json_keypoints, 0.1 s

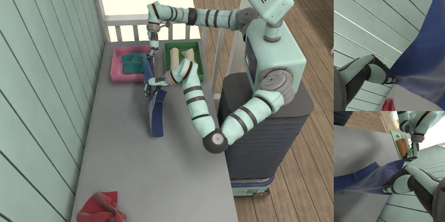R 552 -99 275, 32 0 -95, -13 99 -5, 0, tips 12 34 106, 17 42 105, 2 42 106. L 551 152 263, 33 13 -93, -94 14 -31, 0, tips 12 -33 105, 16 -41 105, 3 -40 106. Base. Camera 483 920 1067, 0 -65 -76, -100 2 -2
{"right": {"points": [513.4, -99.1, 389.1, 553.3, -109.2, 275.9, 550.6, -89.4, 275.0], "thumb": [11.7, 34.0, 105.7], "index": [17.3, 42.0, 105.4], "middle": [2.2, 42.2, 106.1]}, "left": {"points": [510.7, 136.2, 375.5, 541.2, 153.8, 260.3, 560.0, 151.1, 266.6], "thumb": [11.6, -33.2, 105.5], "index": [15.6, -40.5, 104.8], "middle": [3.2, -40.3, 105.7]}, "base": [0.0, 0.0, 0.000]}

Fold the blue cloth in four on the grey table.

{"right": {"points": [526.1, -99.1, 372.0, 568.8, -109.3, 259.9, 566.2, -89.5, 258.9], "thumb": [14.1, 50.7, 100.0], "index": [16.5, 31.8, 101.0], "middle": [3.2, 36.9, 103.5]}, "left": {"points": [525.2, 136.5, 358.7, 557.3, 153.6, 243.9, 576.0, 151.2, 250.6], "thumb": [14.3, -49.1, 99.9], "index": [16.7, -31.1, 100.2], "middle": [3.9, -35.4, 103.3]}, "base": [0.1, -0.1, 0.000]}
